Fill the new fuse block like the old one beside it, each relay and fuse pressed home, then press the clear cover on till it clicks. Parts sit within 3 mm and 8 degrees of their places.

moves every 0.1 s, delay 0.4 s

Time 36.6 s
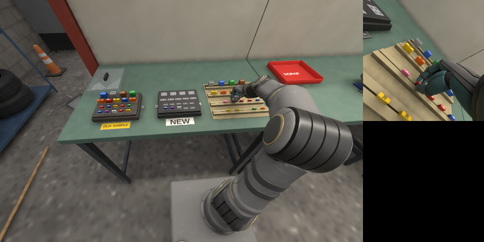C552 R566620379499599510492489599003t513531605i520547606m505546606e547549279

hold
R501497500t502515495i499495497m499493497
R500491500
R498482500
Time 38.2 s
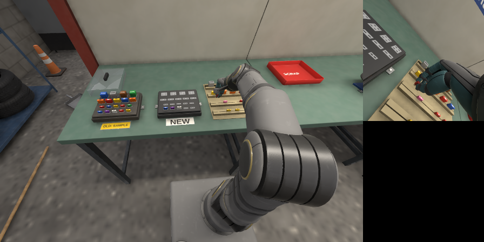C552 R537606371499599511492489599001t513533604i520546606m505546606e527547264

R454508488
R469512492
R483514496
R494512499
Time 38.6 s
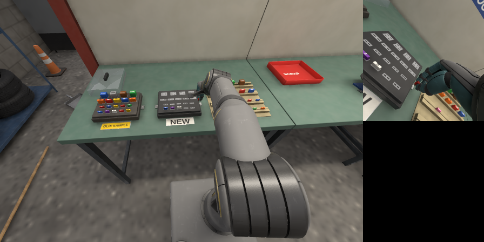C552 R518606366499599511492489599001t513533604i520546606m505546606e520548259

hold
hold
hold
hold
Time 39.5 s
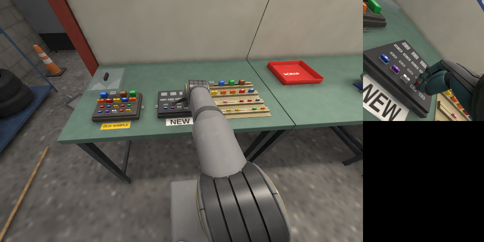C552 R505611363499599511492489599001t513533604i520546606m505546606e516550256

R501507500
R501506500
hold
R501505500
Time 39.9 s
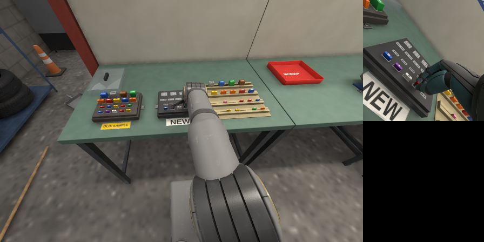C552 R505613363502599512491489599000t513533605i520545605m505545606e514551256

hold
hold
R501508500t503527486i497486494m499486492
R501512500t506539475i495480490m498480487
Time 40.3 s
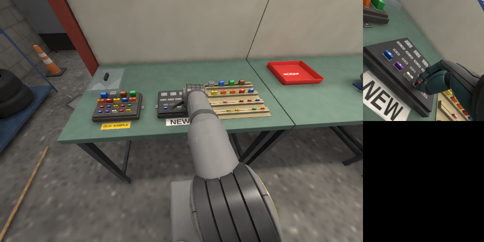C552 R504614363502599512491488599000t513533605i520545605m505545606e514551256

R501515499t507540472i493479489m498479486
R501517499t507540472i491481490
R501517499i493480489
hold
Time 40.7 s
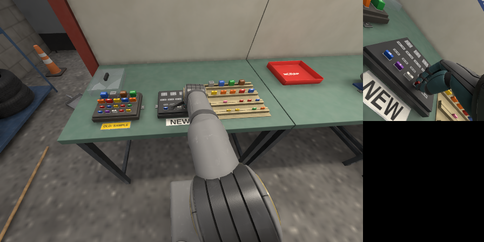C552 R505614363502599512491488599000t513533605i521545605m505545605e514551256

hold
hold
R501507500t503522490i496488495m499488494
R501501500t500499500i500499500m500499500
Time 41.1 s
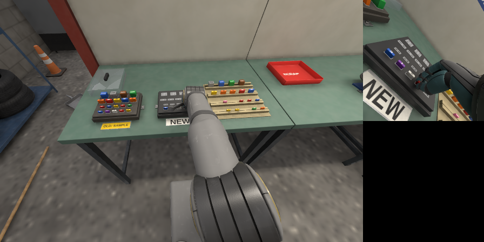C551 R504615363502599513491487599000t513535604i521546606m505546605e514551257

R501500500i500501500m499500500
R501499499t500498500i500501500m498501500
R501494499i500502499m499502499
R503488500t500498499i500502499m500502499
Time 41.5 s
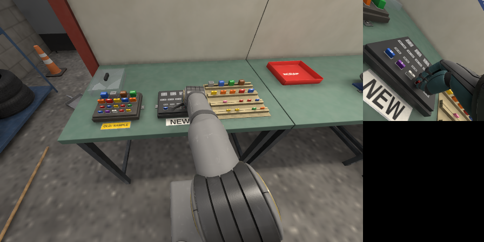C551 R504615363502599512491488599000t513535604i521546606m507546605e514551257

R510480501t500494500i500505499m500505499
R520476501i499504500
R538480502500500501500m500503500
R554487502i499500500
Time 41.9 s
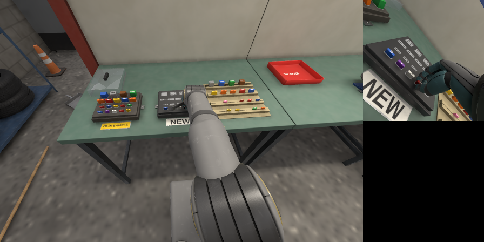C552 R505615362502599512491489599004t513532604i522549606m505549606e515551255

R565494502499501501500
R570498502499501501500e518495508
R571500502i499500500m500499500
R571503502500500501500
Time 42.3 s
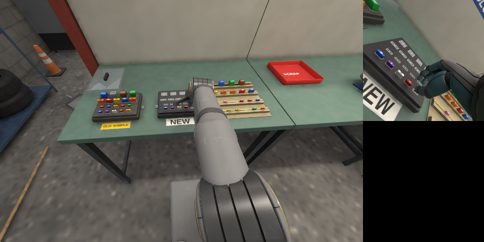C552 R510608362502599512491488599013t513527604i521553605m505553605e516550254

R567510502500500501500
R561519502
R546527501
R529532501499501500500
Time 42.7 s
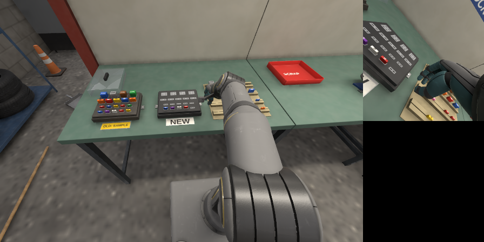C552 R533606363500599511492489599014t513526604i520553605m505553605e523548256

R514529500
R505523500
R502513500500500500500
hold
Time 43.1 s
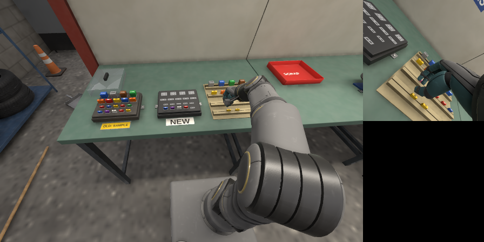C552 R554612363499599511492489599014t513526604i520553605m505552605e532546263

hold
hold
R500500501
hold
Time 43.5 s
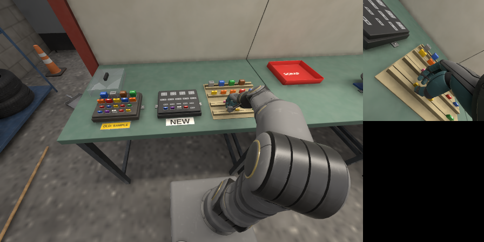C552 R557619363499599510492490599014t513526604i520553605m505552605e534546265

hold
Rt500501500i500497500m500498500
Rt500503500i500495500m500496500
Rm500495500
Rt500503500i500495500m500495500
Rt500503500i500495500m500495500
Rt500503500i500495500m500495500
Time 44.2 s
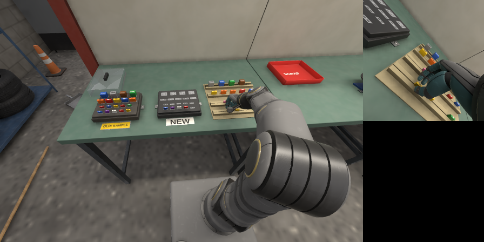C552 R557620363499599510492490599011t513527604i520551605m505551605e534546266

Rt499500500i500496500m500497500
Rt500504499i499498499m500499499
Rt501509497i499497498m500498498
Rt501512495i499496497m499496497
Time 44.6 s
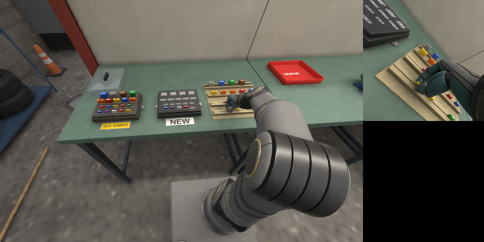C552 R557620363499599510492490599004t513530604i520546606m505546605e534546266

Rt501511496
R500494500t501511497i499494498m499494498
R500488500
R497478501
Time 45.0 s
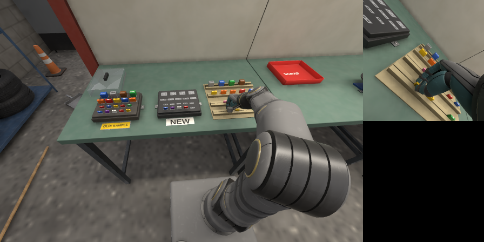C552 R557620363499599510492490599002t513531604i520545605m506545605e534546266

R492472501t501511496
R478470501
R464472501
R452480501e480503485
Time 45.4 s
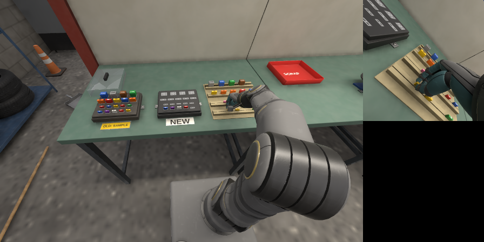C552 R556616363499599510492490599001t513531604i520545605m505545605e533546264

R445488501
R443495501
R442499501
R442501501
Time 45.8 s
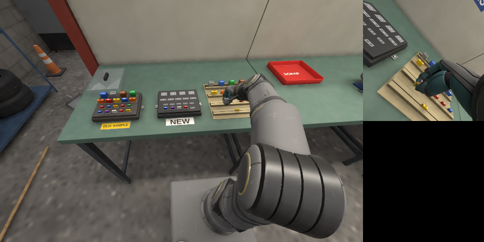C552 R548608363499599510492490599001t513531604i520545605m505545606e530547261

R445502501
R454506501
R465510500
R479513500
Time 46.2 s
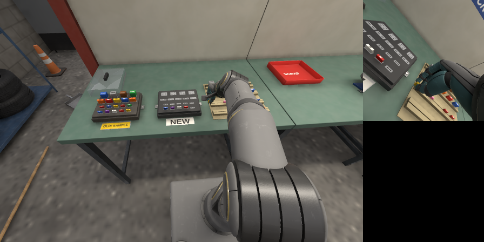C552 R529606363499599510492490599001t513531604i520545605m505545606e524548257

R490513501
R497509501
hold
hold
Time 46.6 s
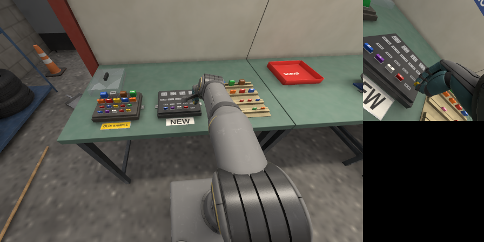C552 R513609363499599510492490599001t513531604i520545605m505545606e520549256

hold
hold
R500502501500499499500t501514495i498492497m500493496
R500503501500499498500
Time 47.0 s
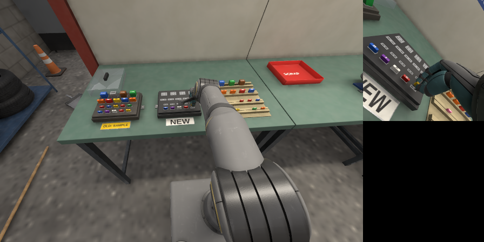C552 R513611363499599510492490599001t513531604i520545605m505545606e520549257

R500506501500499498500t501515494i498491496m500492495
R501507500
R501508500
R501507499
R501506500
hold
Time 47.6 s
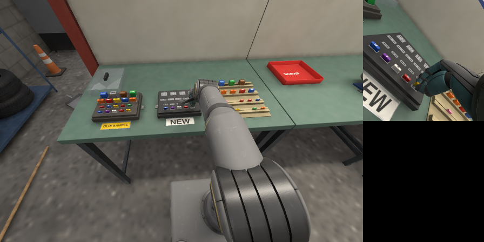C552 R512612363501599510491490599000t513531604i520544605m505544605e520549257

Rt502516494i497493497m499494497
hold
hold
R501500501
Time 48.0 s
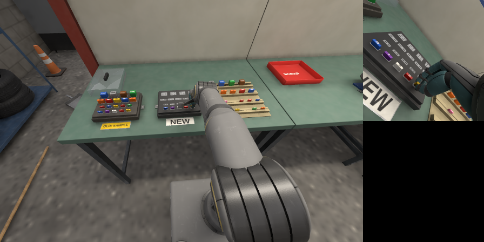C552 R512613363501599511491489599000t513531604i521543605m506544604e521549258

R501495501e495501498
R501493502
R501493502
R501495502
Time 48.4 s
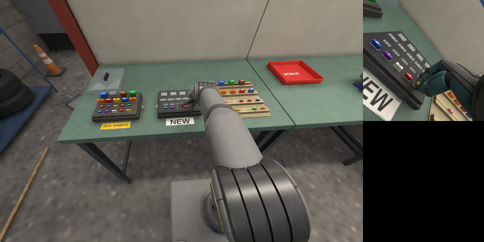C552 R512613364501599511491489599000t513531604i520544605m506544604e521549258

R501497501
hold
hold
hold
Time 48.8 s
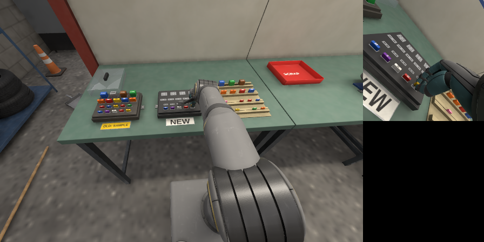C552 R513612364501599510491490599000t513531604i520544605m506544604e519549257

R501502501498501500500
R500503501496501499500
R500506501
R500508500
R501508500499500500500
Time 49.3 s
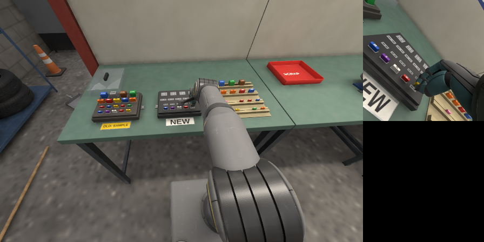C552 R513611364501599510491490599000t513531604i520544605m506544604e519549257

R501507500
R501506500
hold
hold
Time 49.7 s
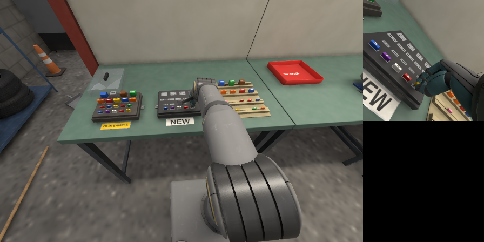C552 R513613364502600507492493599000t513531604i520544605m506544604e519549259

R501509499t503521491i498491497m498492496
R501512499t505532482i496485493m498486492
R501515499t507539474i495480490m498482489
R501517499i494480489m499481488
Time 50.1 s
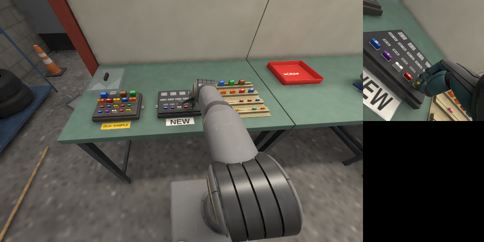C552 R513614364502600507492493599000t513531604i520544605m506544604e520549259

Rt506538475
R501513499i494479488
hold
hold
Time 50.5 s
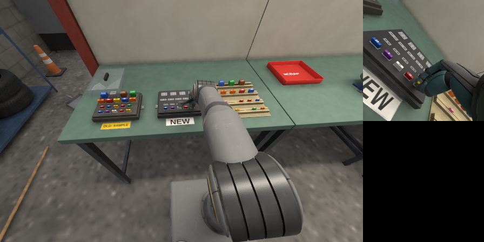C552 R513614364502600508492493599000t513532603i521544605m505544604e520549259

R501507499t504530484i496484492m499485492
R501501499t501511496i499494498m500494498
R501500499t500499500i501500500m500501500
R501499499t500499500i500501500
R501495499t500498499i500501499m499501499
R502488500t500498499i499502499m500501499
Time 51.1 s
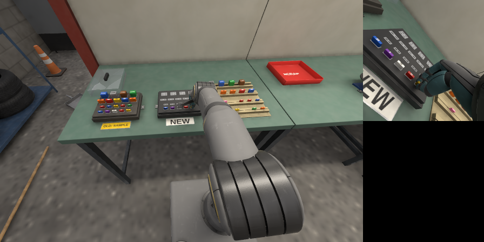C551 R512615364502600508492493599000t513533603i520544605m505544605e520549260

R510480502t500495500i499506499m500504499
R521476505i500507500m500506500
R539480510501500501500t500497501i500505500m500505501
R554487515t500499501i500501500
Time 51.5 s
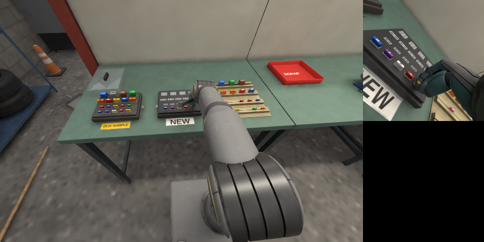C552 R513614363502600507492494599004t513531603i521547606m505547605e520549259

R566494518501500501500
R570498519501500501500
R571500518
R571500518
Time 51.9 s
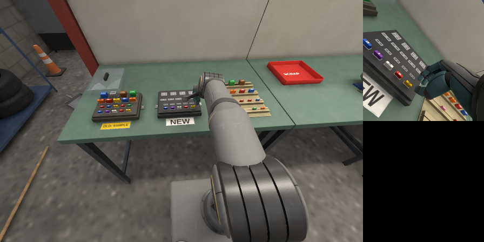C552 R518608364501600507492493599013t513526603i520553605m505552605e521548259

R571501518502500500500
R571503518
R568510518
R562518516501501500500
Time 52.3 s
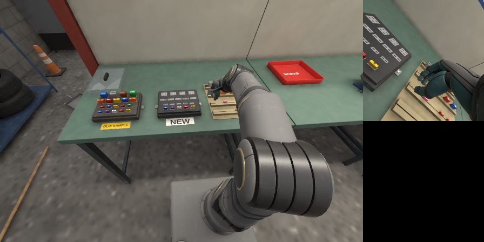C552 R541606370500600508492492599014t513526604i520552605m505553605e531547266

R546527512501501501500
R529532508e526508514
R514530504
R506523502
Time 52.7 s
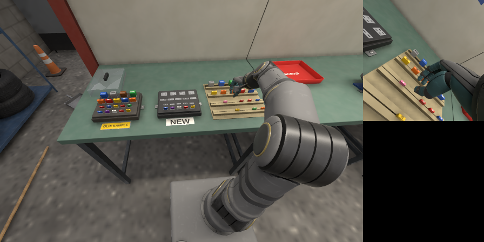C552 R567608377499600509492491599013t513526604i520552605m505553605e545548277

R501513500
R500506500
hold
hold
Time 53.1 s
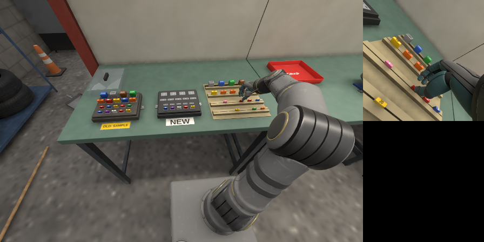C552 R576616377499599510493490599013t513526604i520552605m505553605e550550279

hold
Rt500504500i500496500m500495500
hold
Rt500504500i500496500m500495500
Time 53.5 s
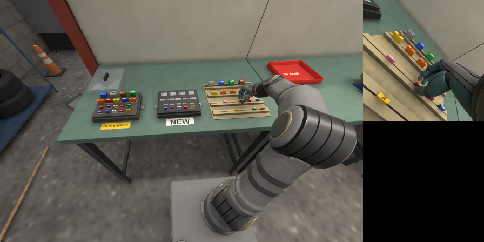C552 R576620377499599510493490599013t513526604i520552605m505553605e551551279

Rt500504500i500496500m500495500
Ri500496500m500495500
R501500500i500496500m500495500
Rt500499500i500496500m500500499
R500499500t500505498i499499499m500498498
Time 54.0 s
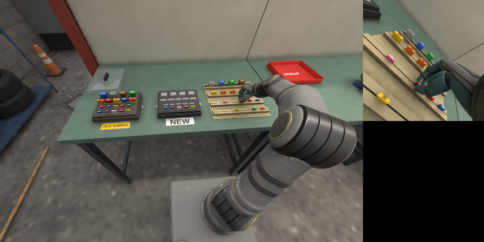C552 R576620377499599510493490599005t513530604i520548605m505548605e551551279

R500494500t501511496i499497498m500496497
R499488500t501515495i499497498m500494497
R496477500t501513496i499496498
R489470499i499495498
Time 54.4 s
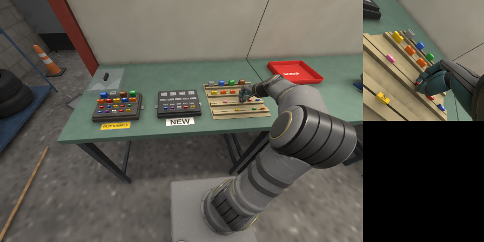C552 R577620377499599510493490599003t513530605i520546606m505545606e551551279

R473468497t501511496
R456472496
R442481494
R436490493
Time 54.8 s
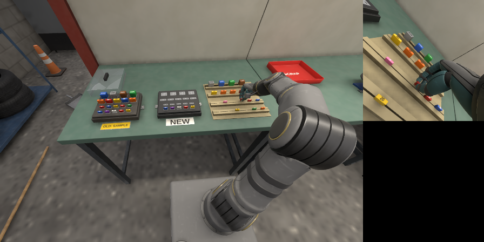C552 R576616377499599510493490599001t513532604i520546605m506545605e550550279

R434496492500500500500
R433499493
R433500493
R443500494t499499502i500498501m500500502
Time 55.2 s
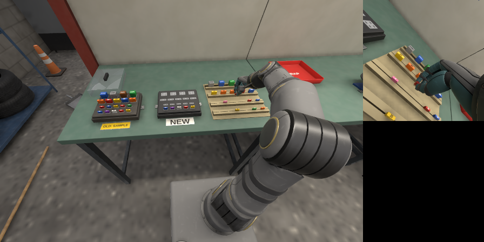C552 R561606376499599510493490599000t513533604i520545605m506545605e539547272

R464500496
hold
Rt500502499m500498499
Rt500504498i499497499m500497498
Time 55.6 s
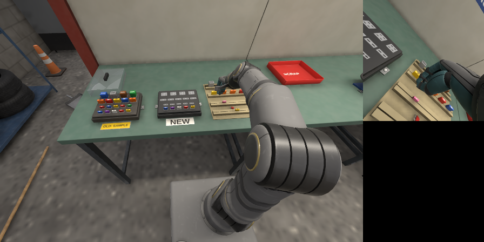C552 R542606376499599510493489599000t514537602i520544604m505542604e534547269

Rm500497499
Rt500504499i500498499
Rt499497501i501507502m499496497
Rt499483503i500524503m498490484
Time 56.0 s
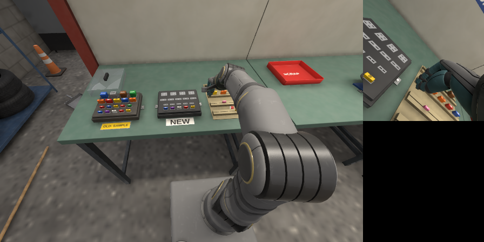C552 R533606374499599510492490599000t513535604i520543605m506542605e532547267

Rt499467502i496538501m498490470
Rt499466500i493536497m500498463
Rt501470497i495524496
Rt500481496i495512496m501504488
Rm501502497
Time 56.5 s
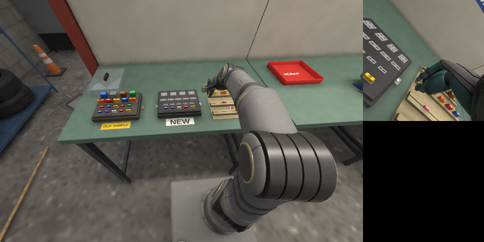C552 R533606375499599510492490599006t513527606i521556608m504534596e532547267

Rm501502498
Rt500498499
hold
hold
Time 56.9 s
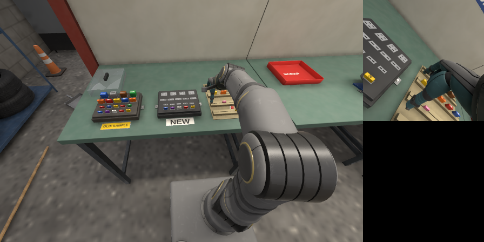C552 R533606375499599510492490599054t513493604i514584605m505535565e532547267

hold
R505500500500508500500t500508500i500495499
R509500500499515500500t500513496i500489492
R512500499499521500500t500516489i500489490
R513500499499522500500t500513488i500490487
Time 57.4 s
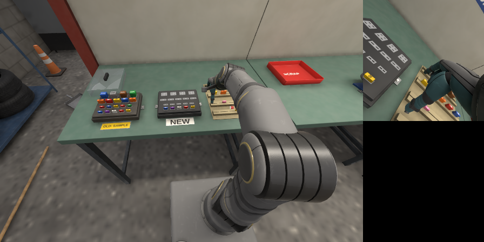C552 R533606375499599510492490599058t512490603i513585605m506537563e532547267

R514500499499523500500t501511491i501491492
R514499499499523500500t501511496i501489496
R514499499499523500500t501510498i501490499
R514499499499523500500t500506499i500495500
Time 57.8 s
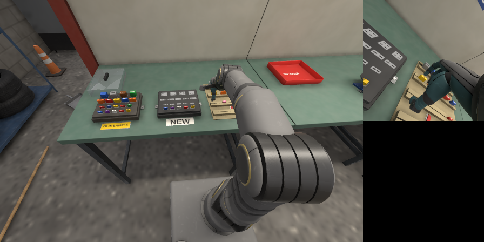C552 R536606374500600509509491599037t513505597i513573598m506537563e531547267

R514500500499523500500t500502499i500495499
R514500500499523501500i500497500
R514500500499524501500
R514500499499524501500t500503500
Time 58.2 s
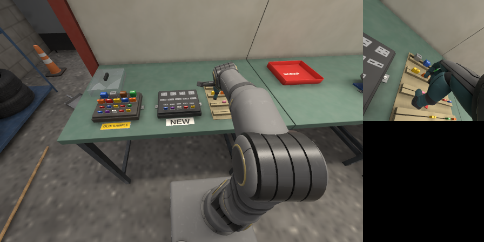C552 R540606374503600508535492593019t514517591i514561592m506537563e530547267

R514499499499523501500t500502500
R514499499499523500500i500497499m500500499
R514499500499523500500t501501500i500499500
R514500500499523501500i500498499
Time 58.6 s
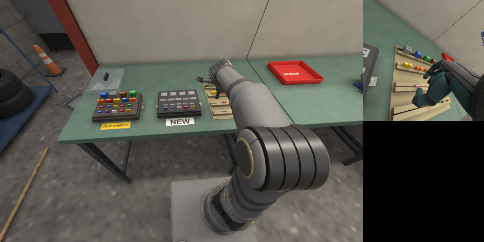C552 R545606373504600505558494581017t514518590i514558592m506537563e532547270

R514500499500523501500t501502500i500501500
R514501499500523501500t500501500m500500501
R513500499499523501500e518508521
R514500499499523501500e518509522
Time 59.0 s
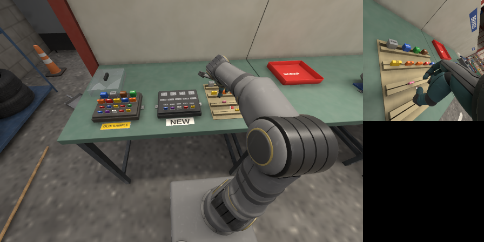C552 R550606373504600503580495560013t514521590i514556592m506537562e540548277

R514500499499523501500
R514500499499523501500
R514500499500523501500
R514500499500523501500
